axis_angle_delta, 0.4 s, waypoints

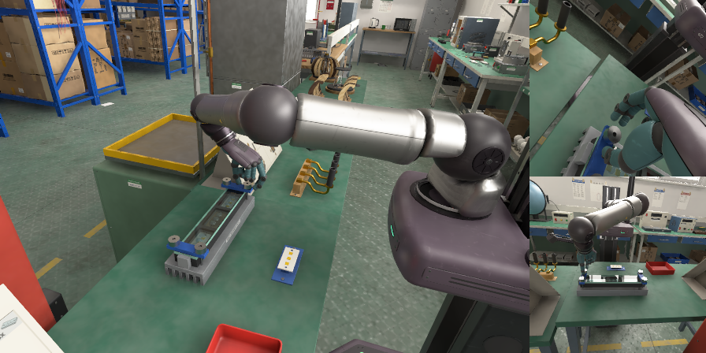R 521 -146 915, 0 -1 -100, -100 0 0, 38, tips 15 21 125, 24 73 125, 6 74 125, -10 40 65, -21 39 59. Base. Camera 258 587 1376, 24 -84 -49, -95 -30 4

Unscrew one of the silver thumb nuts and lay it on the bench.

position: 0.0 -0.1 0.1; rotation: 0.01 0.00 -1.00 56.8; gripper: 3.8; thumb: 0.0 0.0 0.0; index: 0.0 0.0 0.0; middle: 0.0 0.1 0.0; ring: 0.0 0.0 0.0; little: 0.0 0.0 0.0
base: 0.0 0.0 0.0
